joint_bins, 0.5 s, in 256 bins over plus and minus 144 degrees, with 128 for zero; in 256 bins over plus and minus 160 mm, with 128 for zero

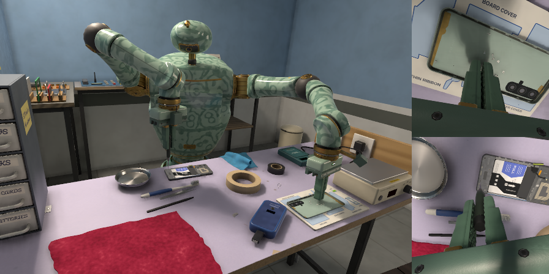R joints 147 17 -125 100 -78 79 1, 532 -79 119, 1 -1 -100, -66 75 -2, 11. L joints 123 40 -121 63 -97 85 25, 683 369 27, 7 2 -100, 53 -85 2, 2. Torso joints 139. Base. Camera 1282 -34 419, -94 9 -34, 8 100 5

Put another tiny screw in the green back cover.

127 126 127 125 129 128 179 0 128 128 128 128 128 128 128 13 126 128 128 128
